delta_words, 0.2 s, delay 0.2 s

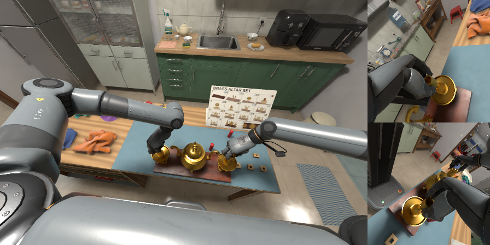R 234 566 230, 0 100 1, -99 0 -14, 29, tips 17 25 124, 26 70 125, 6 69 125, -13 42 57. L -130 565 277, -1 100 0, 73 1 68, 29, tips 17 -24 124, 26 -70 125, 6 -68 125, -13 -42 57. Base. Camera 772, 0 80 60, 100 0 0

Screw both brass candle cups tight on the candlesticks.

R left 1 ccw 49 open 14t500493500i501505500m500508500r500498508 L left 1 near 1 ccw 49 open 13t500506500i501495500m500492500r500501508 B500500500
